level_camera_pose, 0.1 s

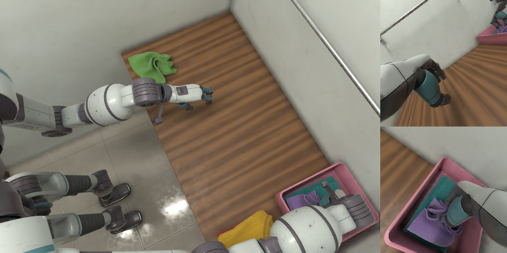R 480 1074 52, -37 91 -17, 83 41 39, 3, tips 22 42 154, 27 66 155, 6 64 153. L 33 984 438, 33 94 10, -90 34 -27, 50, tips 22 -23 153, 30 -93 154, 6 -93 154. Base. Camera 1148, 0 94 33, 100 0 0
R620768263463591483583541539003t500500500i500500500m500500500 L508746359533594510410534473050t500500500i500500500m500500500 B500500500

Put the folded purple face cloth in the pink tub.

R620769263464592483583539539000t502525491i502488494m500499498
